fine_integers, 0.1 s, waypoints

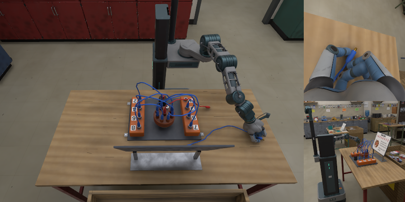R 424 -708 17, 56 -32 -76, -58 -81 -8, 24, tips 0 -27 158, -15 0 130, 0 16 156, 23 0 97. Base. Camera -242 -1184 990, 1 62 -78, 100 -1 0
42444,-70780,1749,26803,-8987,10177,2373,0,-2657,15758,-1475,0,13027,0,1616,15633,2254,0,9704,0,0,0

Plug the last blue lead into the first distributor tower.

42570,-70626,1323,26848,-8998,10161,2530,0,-2656,15761,-1723,0,12715,0,1799,15726,2346,0,9936,81,0,-12
